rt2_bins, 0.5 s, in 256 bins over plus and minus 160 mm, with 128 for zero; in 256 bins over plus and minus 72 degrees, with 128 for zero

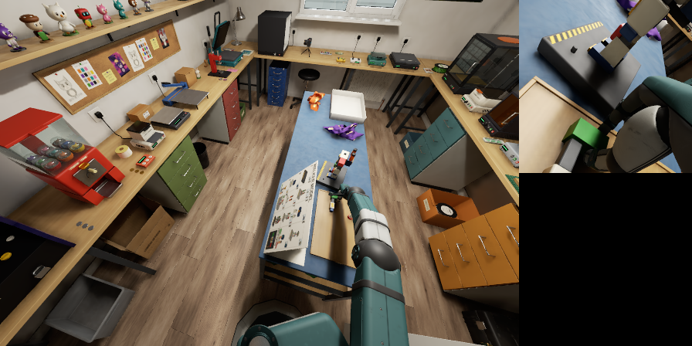R 497 632 836, -2 1 -100, 61 79 -1, 10, tips 15 28 125, 15 63 125, 7 44 72. Base. Head 77 52. Camera -43 247 1688, 14 60 -79, 98 -22 0

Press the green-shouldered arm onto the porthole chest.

0 134 114 128 147 151 89 235 128 128 128 128 128 128 128 128 128 128 128 128 128 128
